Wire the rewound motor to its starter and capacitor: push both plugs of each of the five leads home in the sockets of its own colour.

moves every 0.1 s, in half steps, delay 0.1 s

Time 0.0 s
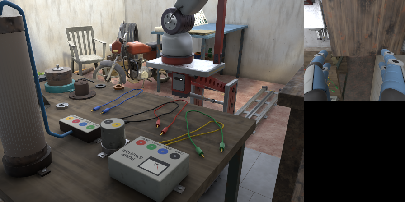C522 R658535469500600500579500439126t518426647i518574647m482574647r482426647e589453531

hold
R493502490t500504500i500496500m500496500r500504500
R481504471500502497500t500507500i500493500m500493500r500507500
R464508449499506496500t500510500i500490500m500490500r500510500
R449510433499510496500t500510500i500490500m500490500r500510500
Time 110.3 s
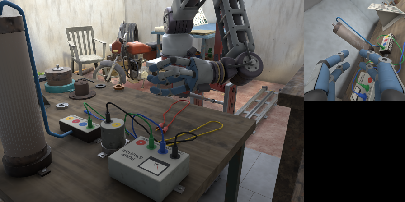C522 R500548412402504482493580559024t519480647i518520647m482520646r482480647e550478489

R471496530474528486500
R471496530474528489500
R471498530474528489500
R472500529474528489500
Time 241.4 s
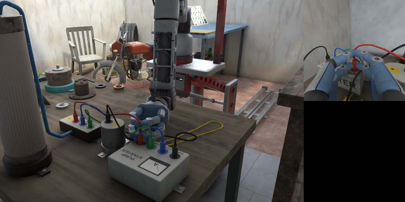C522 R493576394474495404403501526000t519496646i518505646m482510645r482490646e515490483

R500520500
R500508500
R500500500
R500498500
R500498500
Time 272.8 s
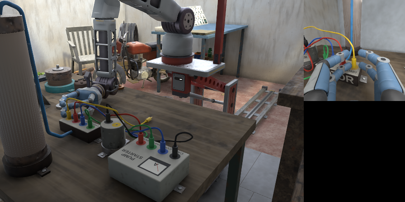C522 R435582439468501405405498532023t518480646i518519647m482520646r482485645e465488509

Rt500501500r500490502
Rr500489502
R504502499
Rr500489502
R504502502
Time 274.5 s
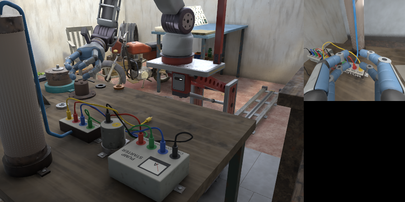C522 R444550450482536408404514524024t518480646i518520647m482520646r482479647e488441538

R582468492533486483500
R588480489535488484500
R590492488536490486500
R588500486537492487500
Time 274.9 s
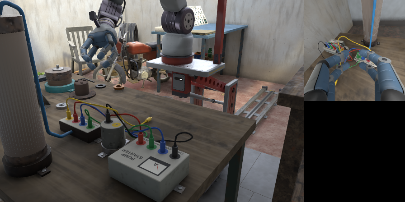C522 R462545449496558419404520520024t518480646i518520647m482520646r482479647e502432544

R583512486537496490500
R578522487536500491500
R568532488531504493500
R558542489530508491500
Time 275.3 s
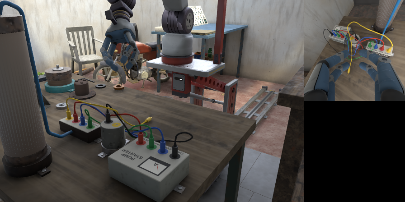C522 R477547446501575434405521522024t518480646i518520647m482520646r482479647e509430543

R551554491530508491500
R546566490532510490500
R539578492534510490500
R530588491537510493500
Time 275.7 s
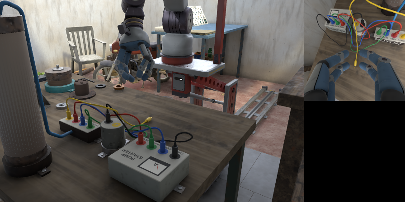C522 R488558445503587451408521532024t518480646i518520647m482520646r482479647e512434534

R521592494537510496500
R514588492538510500500
R509578495538510506500
R504560496532508511500
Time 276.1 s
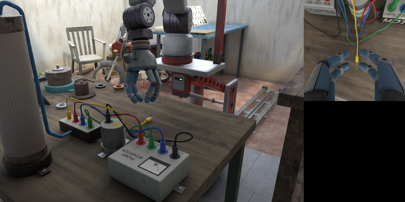C522 R493578443503597478411513544024t518480646i518520647m482520646r482479647e511447514

R501542499525506512500
R500520497514504509500
R500508497
hold
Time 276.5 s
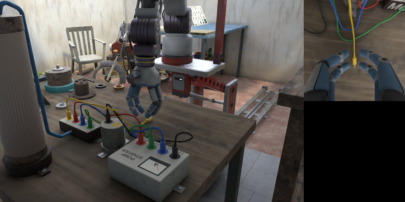C522 R493586443496600493412500548024t518480646i518520647m482520646r482479647e512452508

hold
hold
R499518501
R499534501501500499500t500501500i500498500m500499500r500502500
R501540501t500504500i500494500m500496500r500505500
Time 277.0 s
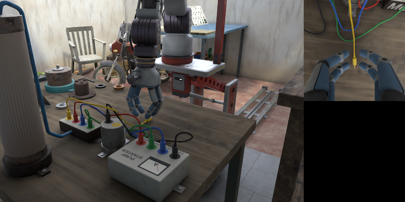C522 R493588443496600493412500548024t518480646i518520647m482520646r482479647e512454506

R500530500r500505500
R500520500t500504500i500494500m500496500r500505500
R500510500t500504500i500494500m500496500r500505500
R500506500t500504500i500494499m500496500r500505500
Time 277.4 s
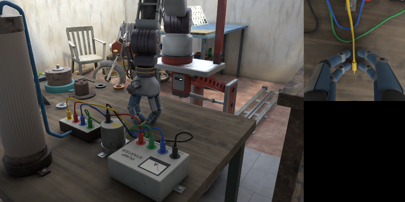C522 R493594443497600494413500548013t518485646i518514647m482516646r482484647e511457504

Rt500504500i500494499m500496500r500505500
Rt500504500i500494500m500496500r500505500
Rt500504500m500496500r500505500
Rt500504500i500495500m500501500r500501500
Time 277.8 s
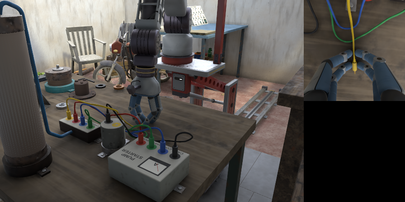C522 R493593443497600494413501549003t518489646i518508646m482514646r482487647e511457504

Rt500505500i500494500m500501500r500500499
Rt500506500i500493500
Rt500507499i500493499
Rt500506497i500492496m500497499r500504499
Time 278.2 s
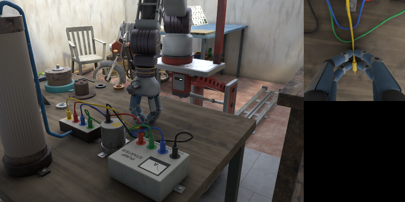C522 R493594443497600494413501549000t518490648i518506649m482513646r482486646e511457504

Rt500513494i500483491m500487495r500514495
Rt500519491i500474486m500479491r500522491
Rt500520490i500472484m500477490r500523490
hold
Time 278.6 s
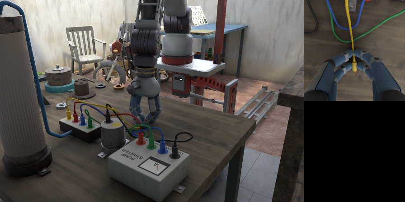C522 R493594443497600493413500548000t518491648i518506648m482512646r482488646e511457504

hold
R501494501
R501482501499500501500
R500464503492500500500r500522489
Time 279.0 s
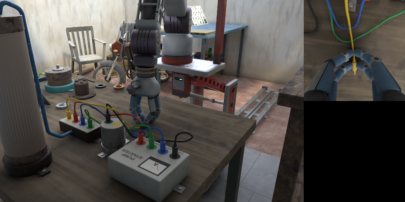C522 R493593443497600494413500548000t518491648i518506648m482511646r482488646e511457504

R499448501483502499500
R498434504472502499500
R500424503463504501500
R498420504460504504500
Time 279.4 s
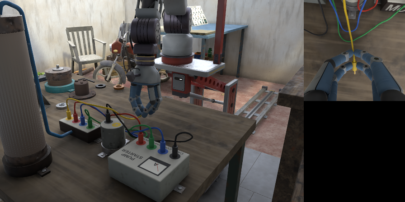C522 R493582443497598479413508549000t518491648i518506648m482511646r482489646e513445516

R500420500461506508500
R499422499463508513500
R500424494461508514500
R500426489464508517500
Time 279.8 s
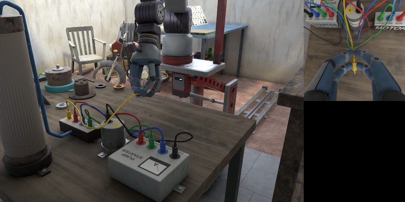C522 R493565443488588453415515550000t518491648i518506648m482511646r482489646e518435530

R498428483465510519500
R494434473468514521500
R493440463469516523500
R493456452471518524500
